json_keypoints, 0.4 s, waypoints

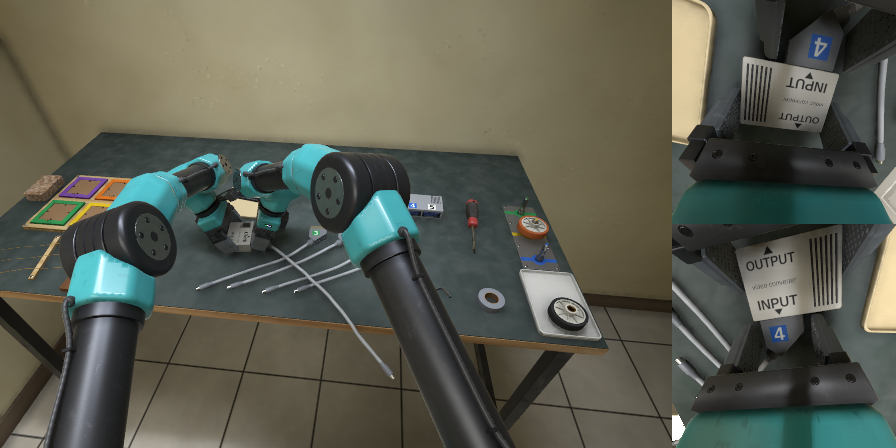R 779 12 829, 7 39 -92, 98 -18 0, 63. L 808 83 822, -7 -40 -91, -98 18 0, 94. Camera 51 -19 1508, 72 -17 -67, -23 -97 0
{"right": {"points": [770.4, -34.9, 938.8, 738.5, 19.4, 828.6, 820.1, 4.8, 828.9]}, "left": {"points": [816.8, 131.6, 931.6, 752.2, 93.4, 822.0, 864.4, 73.1, 822.3]}}

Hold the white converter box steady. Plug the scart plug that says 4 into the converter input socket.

{"right": {"points": [765.6, -63.0, 1000.7, 733.7, -8.7, 890.4, 815.3, -23.2, 890.8]}, "left": {"points": [821.0, 155.0, 993.6, 756.5, 116.8, 884.0, 868.7, 96.5, 884.3]}}
